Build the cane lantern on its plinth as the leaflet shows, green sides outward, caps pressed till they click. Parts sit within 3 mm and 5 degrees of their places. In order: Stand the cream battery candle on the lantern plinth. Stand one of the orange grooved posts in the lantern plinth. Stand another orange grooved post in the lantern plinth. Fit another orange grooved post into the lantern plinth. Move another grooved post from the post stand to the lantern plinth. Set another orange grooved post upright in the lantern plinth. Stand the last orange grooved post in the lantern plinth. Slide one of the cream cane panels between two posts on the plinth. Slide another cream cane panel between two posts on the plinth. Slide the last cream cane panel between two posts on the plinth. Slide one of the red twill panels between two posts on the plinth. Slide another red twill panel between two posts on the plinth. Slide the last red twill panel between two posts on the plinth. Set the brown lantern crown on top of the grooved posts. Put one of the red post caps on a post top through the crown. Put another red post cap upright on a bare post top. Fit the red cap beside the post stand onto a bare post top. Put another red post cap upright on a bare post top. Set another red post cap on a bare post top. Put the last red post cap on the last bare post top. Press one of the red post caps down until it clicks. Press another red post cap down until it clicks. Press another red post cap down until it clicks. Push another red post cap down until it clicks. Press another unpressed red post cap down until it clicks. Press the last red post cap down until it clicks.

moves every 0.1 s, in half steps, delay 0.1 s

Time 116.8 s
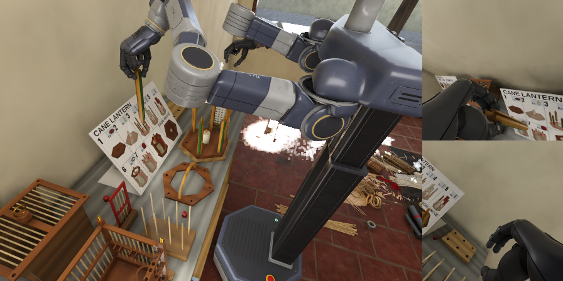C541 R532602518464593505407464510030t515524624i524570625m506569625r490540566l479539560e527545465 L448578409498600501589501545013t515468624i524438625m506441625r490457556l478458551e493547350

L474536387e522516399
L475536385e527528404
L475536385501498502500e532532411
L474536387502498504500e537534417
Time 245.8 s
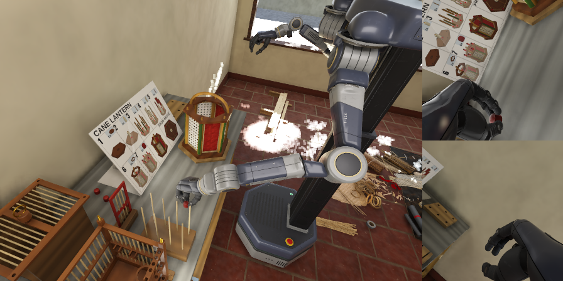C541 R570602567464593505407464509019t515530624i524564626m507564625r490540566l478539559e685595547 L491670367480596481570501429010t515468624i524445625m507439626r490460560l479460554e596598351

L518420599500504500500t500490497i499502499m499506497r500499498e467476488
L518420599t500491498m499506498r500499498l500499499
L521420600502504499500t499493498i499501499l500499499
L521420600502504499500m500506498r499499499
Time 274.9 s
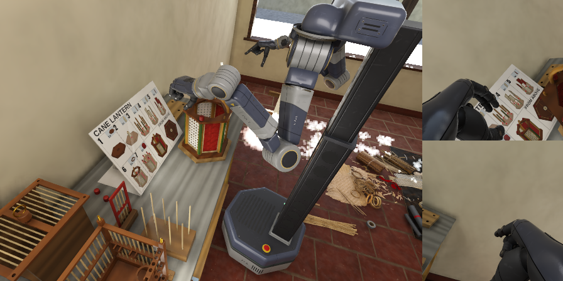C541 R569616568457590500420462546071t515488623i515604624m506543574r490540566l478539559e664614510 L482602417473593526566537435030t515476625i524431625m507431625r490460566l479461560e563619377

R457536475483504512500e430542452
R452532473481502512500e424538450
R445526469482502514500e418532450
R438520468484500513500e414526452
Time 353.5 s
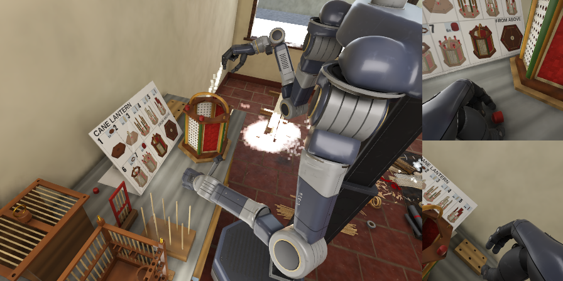C541 R528602498463593504408463508027t515526624i524567626m507567625r490540566l479539560e599622457 L500682401528580553588500453017t515476624i515430626m506457574r490460566l478461560e553617303

Lt500496500i500506500
Lt500496500i500508499
Lt500496500i500508499
Lt500496500i501507500
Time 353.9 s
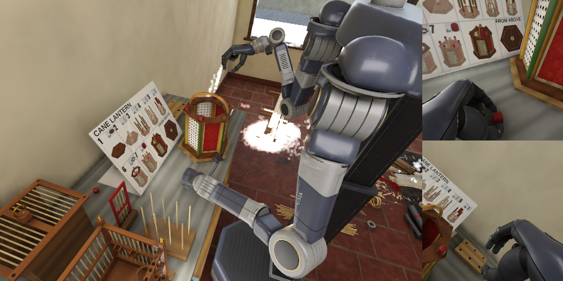C541 R528602498463593503408463508027t515526624i524567626m507567625r490540566l479539560e599622457 L500682401529580553588500453008t516471624i515438625m506457574r490460566l478461560e553617303

Lt500496500i501505500
Lt499497499i500503499
Lt500494498i501506497m500500497r500500498l501500498
Lr500500497
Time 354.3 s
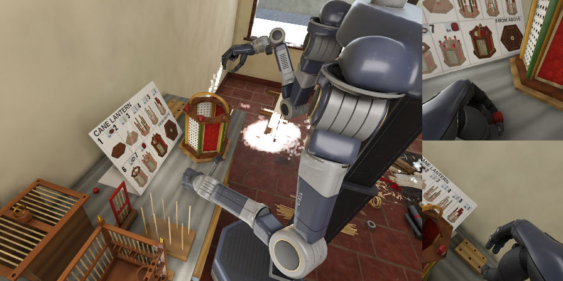C541 R528602498463593504408463508027t515526624i524567626m507567625r490540566l479539560e599622457 L500682401529580553588499453007t516470624i516440625m506457573r490460565l479461559e553617303

Lt500492498i501507498m500500497r500500497l501500497
Lm500500497r500500497
L502500499m500500497r500500497l500500497
hold
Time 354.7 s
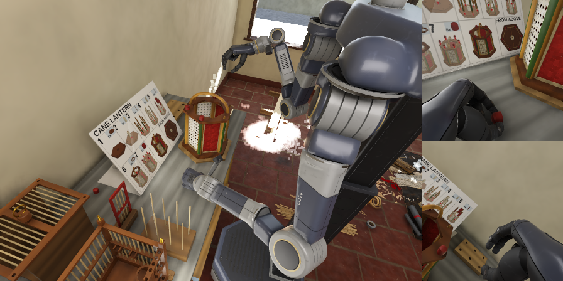C541 R528602498463593504408463508027t515526624i524567626m507567625r490540566l479539560e599622457 L501682401529580553588499453006t516470624i516441625m506456570r490460562l479461556e553617303

Lm500500497r500499498l500499498
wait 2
L502484499m500499498r499499499l500499499
L503466501499500503500
L504454505495504504500t500494499i500505499m500499500
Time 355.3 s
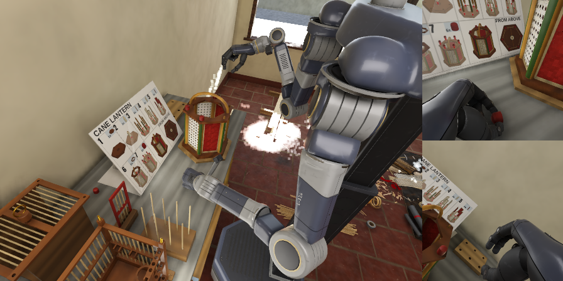C541 R528602498463593504408463508027t515526624i524567626m507567625r490540566l479539560e599622457 L501681401529580552588499453006t516470624i516441625m506456566r490459559l479460554e554617302

L509444511492512506500t500495499i500504499m500500502r500500501l501500500
L513426521483522512500m500501502l501500501e504512524
L515410531475530517500i501505499
L516406532469536524500
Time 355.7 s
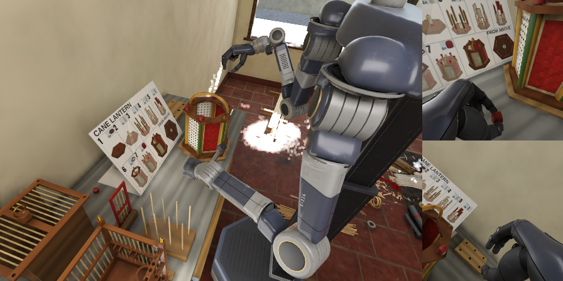C541 R528602498463593504408463508027t515526624i524567626m507567625r490540566l479539560e599622457 L502666405528587541582500443007t515470624i515440626m507456567r490459560l479459554e556619307

L519414529469540529500
L519430524473538529500e493520570
L516446517477536527500t501495499e486512554
L515452515479536528500m500500501e457498527
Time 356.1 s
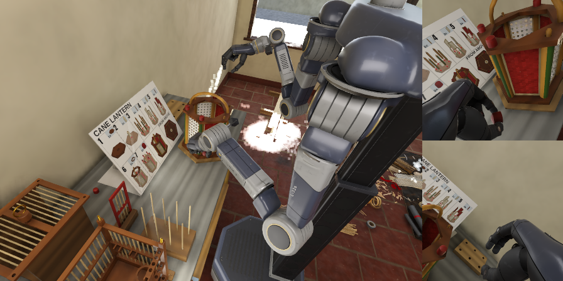C541 R528602498463593504408463508027t515526624i524567626m507567625r490540566l479539560e599622457 L505650410517598514563500422006t515470624i516440626m507456567r490459560l479459554e553623320

L516448517480538535500e424486506
L517444519481542538500r500500501l500501501
L519446518484542539500
L519448518489542541500
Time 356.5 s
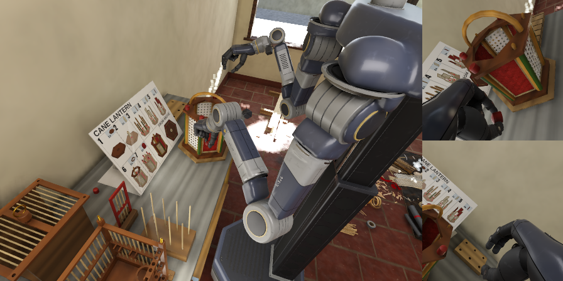C541 R528602498463593504408463508027t515526624i524567626m507567625r490540566l479539560e599622457 L507638413491600497537500407006t516470624i516440626m507456568r490459560l478460555e535619322

L520448517492542543500
L522448517494542542500
L524450520498544542500
L525450524501544543500
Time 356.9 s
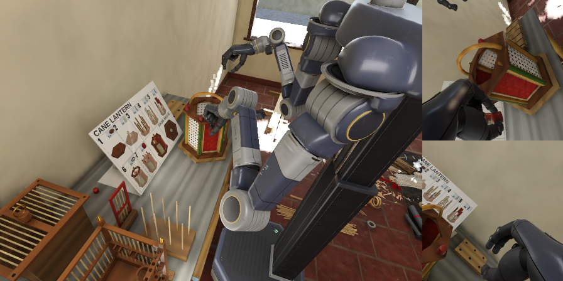C541 R528602498463593503408463508027t515526624i524567626m507567625r490540566l479539560e599622457 L510627418459591499505501400006t516470624i516440626m507456568r490459561l478460555e523613323

L528448530505542543500
L536458543509540542500e461474516
L547478560511540541500
L550500568513536536500
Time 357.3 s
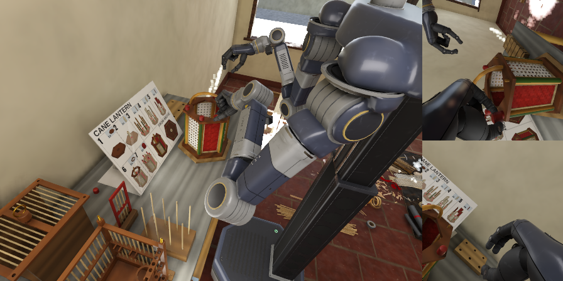C541 R528602498463593504408463508027t515526624i524567626m507567625r490540566l479539560e599622457 L516616427435573520473502404006t516470624i516440626m507456568r490459561l478460555e515608328

L544520564511530526500
L532532545509520516500t501494499i501507498r500500499l501500499
L517534519506508508500m500500499
L505526502l500499499
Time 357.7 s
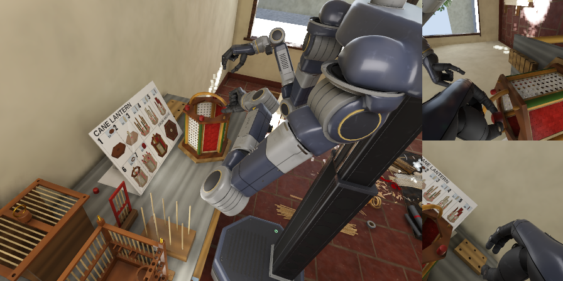C541 R528602499463593503408463508027t515526624i524567626m507567625r490540566l479539560e599622457 L524620440428559537455501411006t516470624i516440626m507456568r490459560l479460555e517610331

L501514497t501495499i501505498
L501504497i500505498
Lm500500501
Ll501501501
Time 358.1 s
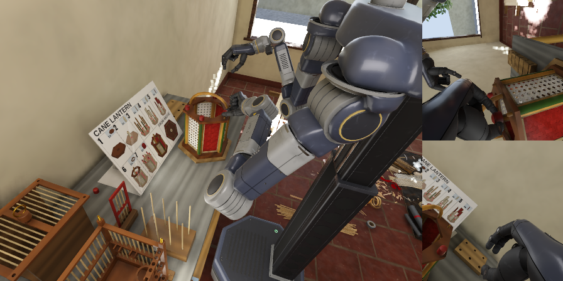C541 R528602498463593503408463508027t515526624i524567626m507567625r490540566l479539560e599622457 L524623440428558537455501411006t516470625i516440625m507456567r490459560l478459554e518610330

L501498497497504497500
L499498498493510494500
L499498498491514493500
L498498496488514492500
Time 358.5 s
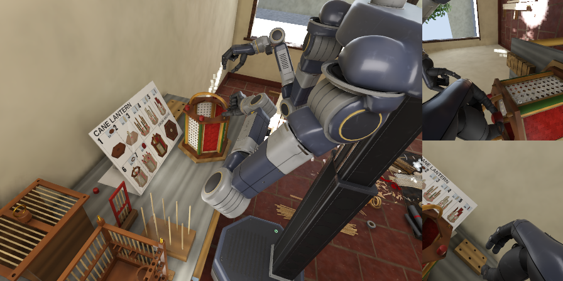C541 R528602498463593503408463508027t515526624i524567626m507567625r490540566l479539560e599622457 L524623440431561538452500412006t516470625i516440625m507456568r490459560l479460555e515608330

L498498496485514491500
L498498496485516491500
L499496498487516490500
L501496497488514492500
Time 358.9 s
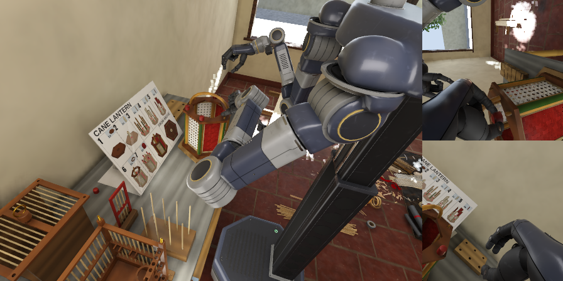C541 R528602498463593503408463508027t515526624i524567626m507567625r490540566l479539560e599622457 L524623440440570539441494420006t516470625i516440625m507456568r490459560l479460555e504598332

L501498497488514492500
L499498498488514492500
L499498498491510493500
L501498497496506495500
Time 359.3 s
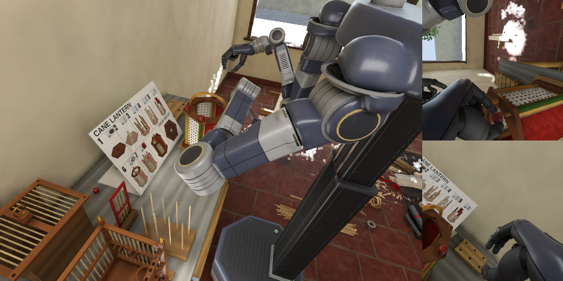C541 R528602498463593503408463508027t515526624i524567626m507567625r490540566l479539560e599622457 L524623440449577538432491427006t516470625i516440625m507456568r490459560l479460555e499590334

hold
hold
hold
L501504497
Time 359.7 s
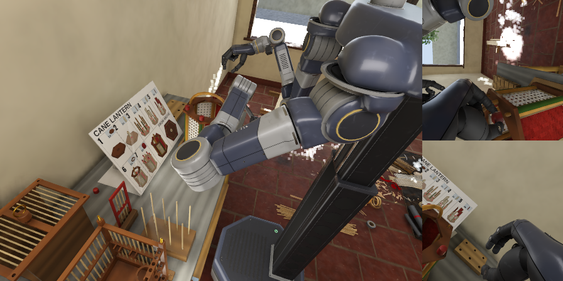C541 R528602498463593503408463508027t515526624i524567626m507567625r490540566l479539560e599622457 L524623440451578538431491428006t516470625i516440625m507456568r490459560l479460555e498590334

L501508497
L501510497
L501512497t500495499r500500501
L501514497
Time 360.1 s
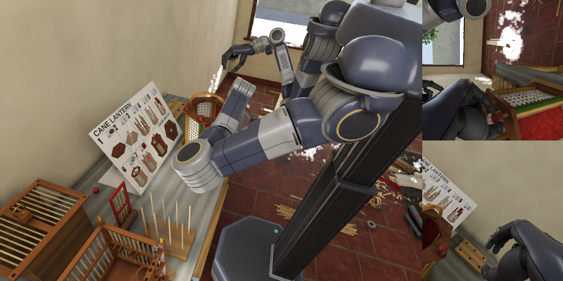C541 R528602498463593503408463508027t515526624i524567626m507567625r490540566l479539560e599622457 L524625440451578538431491428007t516470625i516440625m507456568r490459560l479460555e499591333

L503514497t499496499i500504499
Lt500499500i500501500r500500499
L502502499t500501500i500499500
Lt501502500i500498500
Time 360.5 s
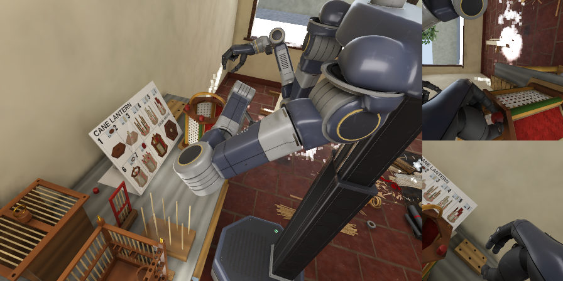C541 R528602498463593503408463508027t515526624i524567626m507567625r490540566l479539560e599622457 L524627440451578538431491428008t516471625i515439626m507456568r490459560l479460555e500592333

L501500497t501503500i500497500
Lt500504500i499496500
Lt499502500i499495500m500500502r500500502l500500502
Lr500500503
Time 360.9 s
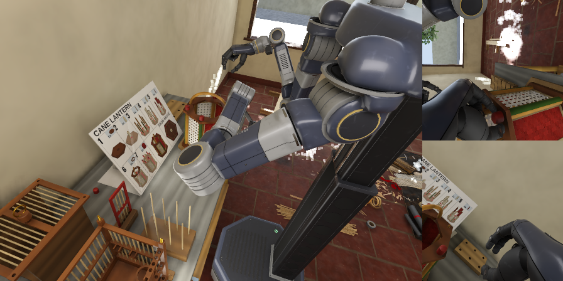C541 R528602498463593503408463508027t515526624i524567626m507567625r490540566l479539560e599622457 L524628440451578538431491428013t516474625i515436626m507456568r490459560l479460555e500592333

Lm500500502r500499503l500500503
Li500499500m500500502r500500502
Lm499500502r500500502l500500502
Lm499500502
Lm500500502r500501502
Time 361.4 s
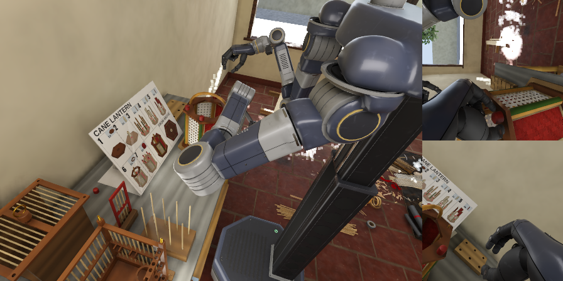C541 R528602498463593503408463508027t515526624i524567626m507567625r490540566l479539560e599622457 L524628440451578538431491428015t516474625i515432626m506456573r490459565l478460559e500592333

Lm500500502l501501501
hold
L501496497
L504480494
L504462490
L504444490e480466509
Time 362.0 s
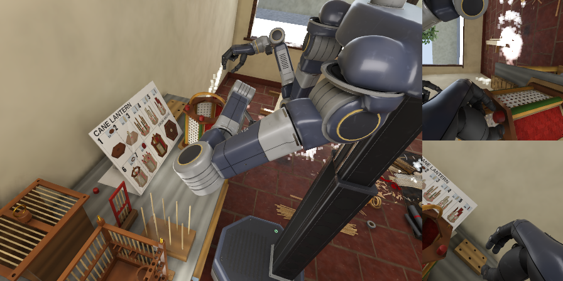C541 R528602498463593503408463508027t515526624i524567626m507567625r490540566l479539560e599622457 L524626440451578538431492428015t516474625i515432626m506456574r490460566l479461560e499591333

L502430495
L502418499
L502412504
L500420504
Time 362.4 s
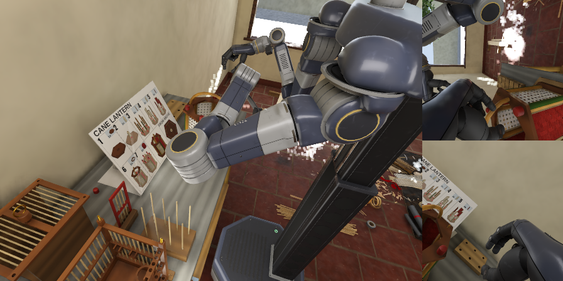C541 R528602498463593503408463508027t515526624i524567626m507567625r490540566l479539560e599622457 L524609439451578538431492428015t516474625i515432626m506456574r490460566l479461560e493581337

L500436504
L501454502
L500468500
L501484497
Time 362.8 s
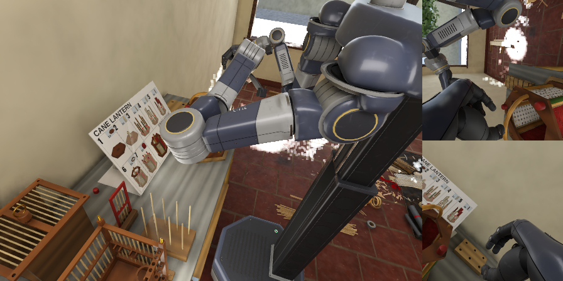C541 R528602498463593503408463508027t515526624i524567626m507567625r490540566l479539560e599622457 L524597440451578538431492428015t516474625i515432626m506456574r490460566l479461560e491575340

hold
L501498497500502500500
hold
L501500497
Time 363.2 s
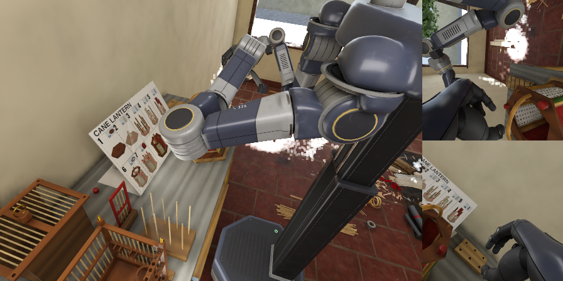C541 R528602498463593503408463508027t515526624i524567626m507567625r490540566l479539560e599622457 L524595440451578539430491429015t516474625i515432626m506456574r490460566l479461560e491574341

hold
hold
B500501497
B499503487
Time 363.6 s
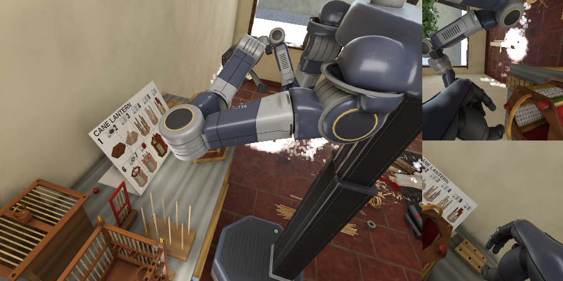C541 R528602498463593504408463509027t515526624i524567626m507567625r490540566l479539560e600622457 L524595440451578539430491429015t516474625i515432626m506456574r490460566l479461560e491574341

B499506472
B498510458
B498513447
B497514438
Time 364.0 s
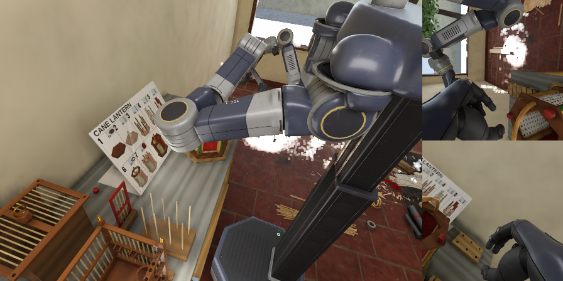C541 R542602502464593508409463519027t515526624i524567626m507567625r490540566l479539560e608622452 L531595445456578544422491438015t516474625i515432626m506456574r490460566l479461560e487574350

B497515431
B497517428
B498517428
B498516431
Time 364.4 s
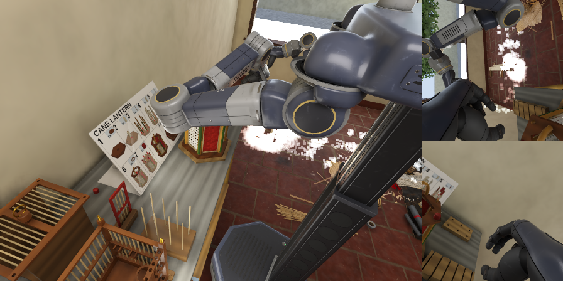C541 R569602503466593515416463538027t515526624i524567626m507567625r490540566l479539560e622622441 L545595450466578553411491456015t516474625i515432626m506456574r490460566l479461560e481574367

B498514437
B498512447
B498509458
B498506471
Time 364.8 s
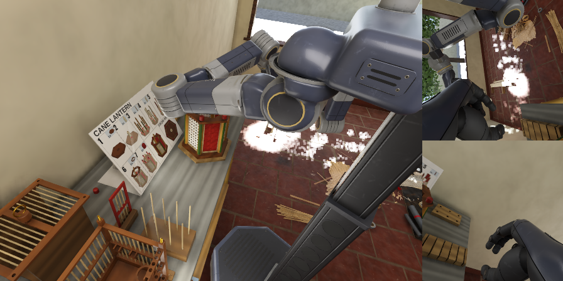C541 R588602501469593521423463552027t515526624i524567626m507567625r490540566l479539560e631622430 L556595452476578557405491471015t516474625i515432626m506456574r490460566l479461560e480574381

B499503486
hold
hold
hold
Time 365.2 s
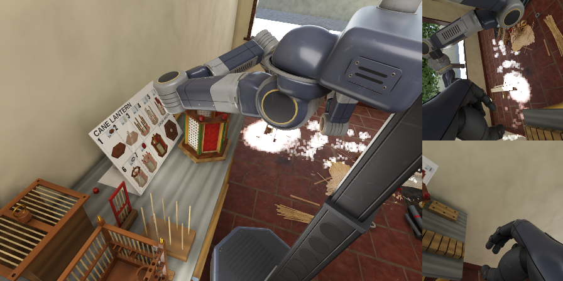C541 R591602500470593522424463554027t515526624i524567626m507567625r490540566l479539560e632622429 L558595452477578558404491474015t516474625i515432626m506456574r490460566l479461560e480574383

hold
hold
hold
Lt499505501i501492501m500500506
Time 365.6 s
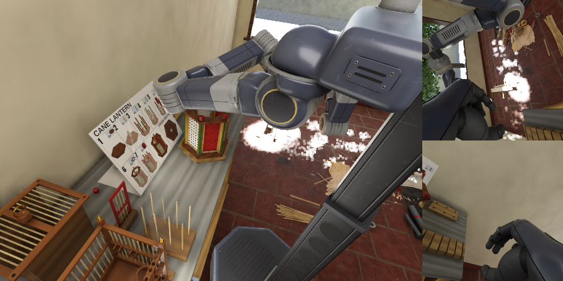C541 R591602500470593522424463554027t515526624i524567626m507567625r490540566l479539560e632622429 L558595452477578558404491474015t516474625i515432626m506456574r490460566l479461560e480574383

Lt499518502i501482502m499495525
Lt499530500i504473501m498470545
Lt500531497i506474498m498449542
Li506481496m500450524
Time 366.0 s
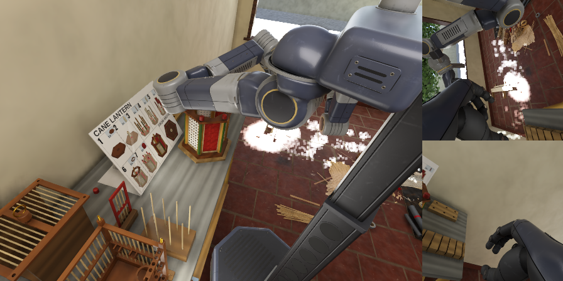C541 R591602500470593522424463554027t515526624i524567626m507567625r490540566l479539560e632622429 L558595452477578558404491474071t515502626i519404627m503429620r490460566l479461560e480574383

Li505490497m503466505
Lm502483500
hold
Lt500501500
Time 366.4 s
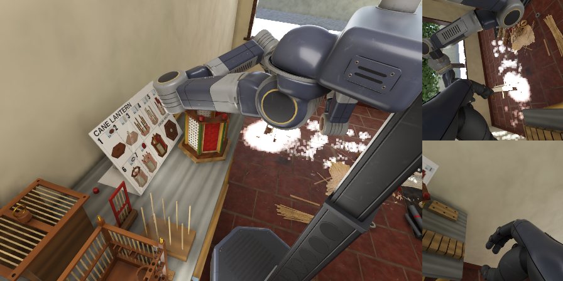C541 R591602500470593522424463554027t515526624i524567626m507567625r490540566l479539560e632622429 L558595452477578558404491474096t515511623i523398625m506395626r490460566l479461560e480574383

L488498492500498500500t500489501i500506500m500508499
L466498482500496500500i500510500m500512499
L439500469497492499500t500486501i500510500m500511500
L414500456497486499500i500510499m500513500
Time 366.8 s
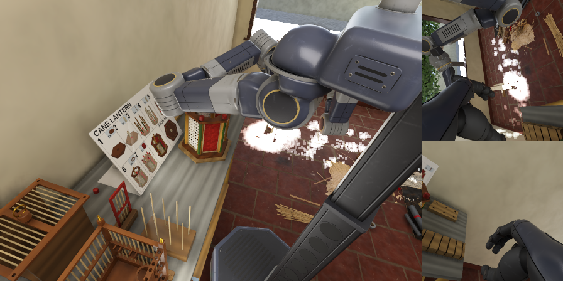C541 R591602501470593522424463554027t515526624i524567626m507567625r490540566l479539560e632622429 L551595449475579557405491470080t515501624i523407626m506405625r490460566l479461560e476575376

L396498449497482497500i500511500m500512500
L388498446495480498500i500512500m500512500e465508382
L385498444495478498500t500499498i500512500m500512500e476504378
L383498443495476498500t500492499i500512500m500512500e491510378
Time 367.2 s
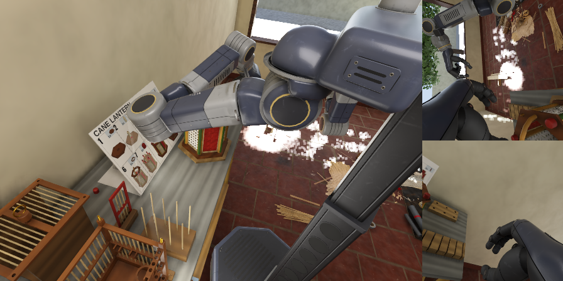C541 R591602500470593522424463554027t515526624i524567626m507567625r490540566l479539560e632622429 L530595439470581551409492459062t515496625i523419625m506418625r490460566l479461560e471578358

L383498445494472496500t500490500i500505500m500510500e503510384
L383500445493468494500t500489500i500505500m500505500e512506395
L381498446493466494500t500489500m500503500
L381498446493462494500t500497500i500501500m500501500
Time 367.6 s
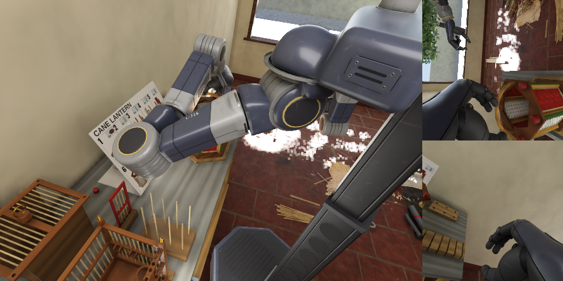C541 R591602500470593522424463554027t515526624i524567626m507567625r490540566l479539560e632622429 L504595427463584541420494440040t515484625i523429625m506429625r490460566l479461560e471580332

L382498448492460492500t500497499i500504499m500503499r500500499l500499499
L382498448492456492500t500498500i500501500m501500500r499500500l500499500e519494442
L384498447492454491500t500495500e515488453
L382498448493452490500t500499500m500499500r500500501e513490460
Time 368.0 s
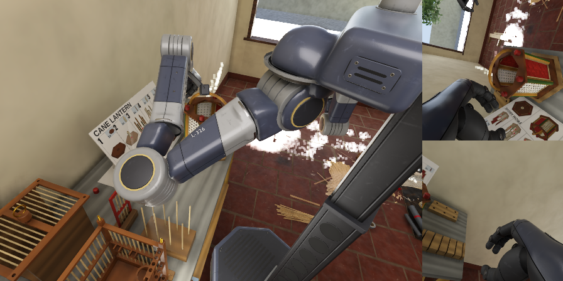C541 R591602500470593522424463554027t515526624i524567626m507567625r490540566l479539560e632622429 L474595413459589521445495416033t515479624i523431625m507431625r490460566l479460560e477580313

L382498448495450489500t500495499i500502499m500503499r500500499l500500499e511490469
L382498448497450488500t500499500i500501500m500501500r501500500l500501500e508488477
L382498448498450490500t500495500i500502500m500502500r500500498l500500499e504488483
L381498446500448489500t500495500i500502500r500500497l501500497e499486492
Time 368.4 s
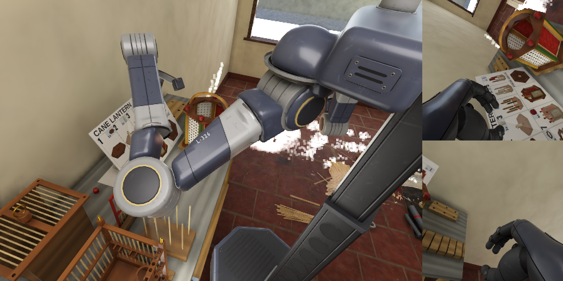C541 R591602500470593522424463554027t515526624i524567626m507567625r490540566l479539560e632622428 L448595401463593504480496402028t515475624i523432625m507432625r490460565l478461559e479578307

L381498446502450488500t500500501i500499500m500498500r500500501l501500500e495486498
L380500447502452490500t500503500l500500501e492482501
L382506448502454490500t500503500r500500502e490484507
L387520448502456490500i500499500l500500501e488490514
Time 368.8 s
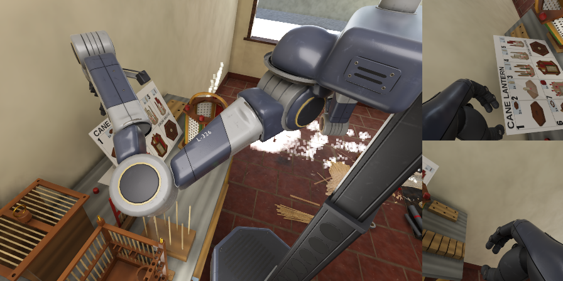C541 R591602500470593522424463554027t515526624i524567626m507567625r490540566l479539560e632622429 L422596388473596493517498401029t515475624i523431625m507430625r490460566l479461559e477575307

L395544453503458492500e492504517
L411574460504462494500e499520518
L434600472505466496500e506536519
L460616482505468496500e514548518
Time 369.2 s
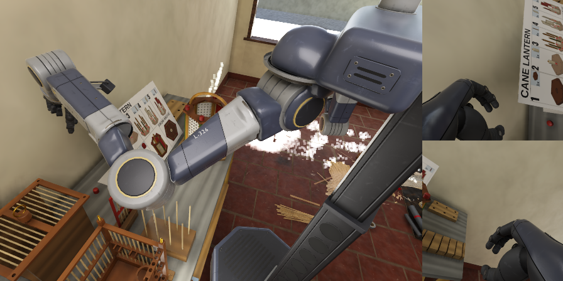C541 R591602500470593522424463554027t515526624i524567626m507567625r490540566l479539560e632622429 L403608380481598489542498409030t515475624i523431625m507430625r490460566l479461560e476576310

L482626493505472496500e520556517
L496630500504474498500e523558518
L502632504504478498500e525556522
L503632503504480498500e522552527
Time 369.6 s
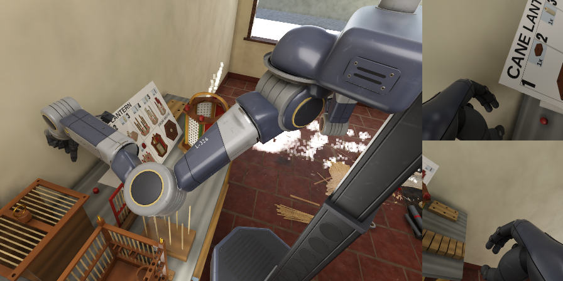C541 R591602500470593522424463554027t515526624i524567626m507567625r490540566l479539560e632622429 L399639378488599489562499421030t515475624i523431625m507430625r490460566l479461560e481590315

L505622502504482498500e520544531
L506606504502486499500e515536531
L507582506503492501500e511526526
L509556505503496501500
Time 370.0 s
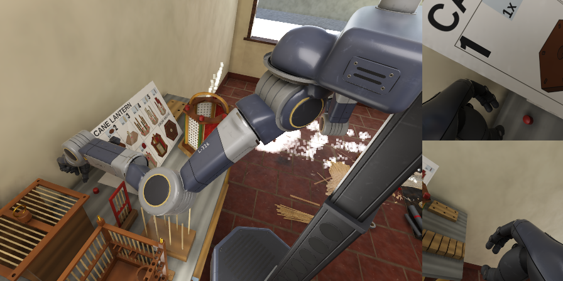C541 R591602500470593522424463554027t515526624i524567626m507567625r490540566l479539560e632622429 L399661378491599490570499428030t515475624i523431625m507430625r490460566l479461560e484596320

L510532502
hold
hold
hold
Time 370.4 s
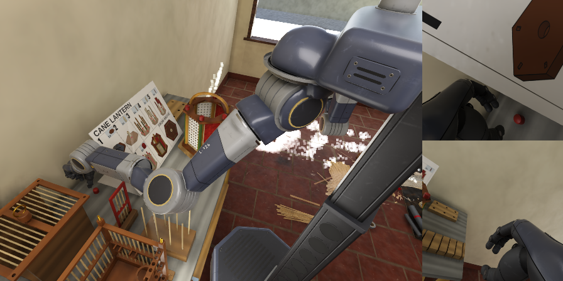C541 R591602500470593522424463554027t515526624i524567626m507567625r490540566l479539560e632622429 L400667378490599491571500429030t515475624i523431625m507430625r490460566l479461560e486599322

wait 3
L503498501
hold
L503498501
hold
hold
L507520501
L512542503t500496500i500503500m500503500
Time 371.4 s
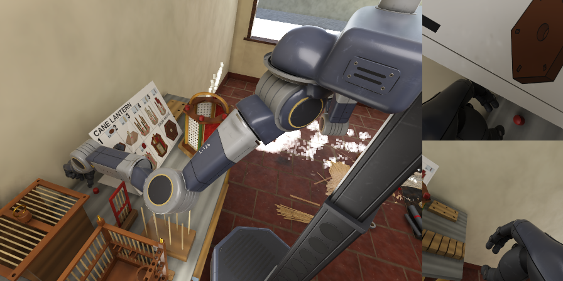C541 R591602500470593522424463554027t515526624i524567626m507567625r490540566l479539560e632622429 L400667379490599491571500429030t515475624i523431625m507430625r490460566l479461560e486600323

L516552506i500504500m500504500
L515550505t500496500i500504500
L512540503t500496500i500504500m500504500
L508526499i500504500m500504500
